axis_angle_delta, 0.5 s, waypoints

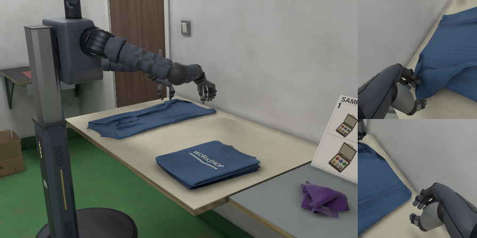R 658 -173 907, 13 5 -99, 91 40 14, 18, tips 15 30 124, 21 63 125, 4 63 125, -13 64 122, -27 65 109. L 667 208 835, 5 -3 -100, -85 52 -6, 34, tips 15 -22 124, 21 -71 126, 4 -71 125, -13 -72 122, -28 -73 109. Base. Camera -626 -1734 1489, 55 77 -32, 81 -59 -2

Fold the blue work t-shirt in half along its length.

right position: -0.1 -0.7 0.1; rotation: 0.03 0.04 1.00 0.7; gripper: 1.8; thumb: 0.0 0.0 0.0; index: 0.0 0.0 0.0; middle: 0.0 0.0 0.0; ring: 0.0 0.0 0.0; little: -0.1 0.0 0.0
left position: 0.1 -0.1 -0.5; rotation: 0.01 0.36 -0.93 1.8; gripper: 3.4; thumb: 0.0 0.0 0.0; index: 0.0 0.0 0.0; middle: 0.0 0.0 0.0; ring: 0.0 0.0 0.0; little: 0.0 0.0 0.0
base: 0.0 0.0 0.0
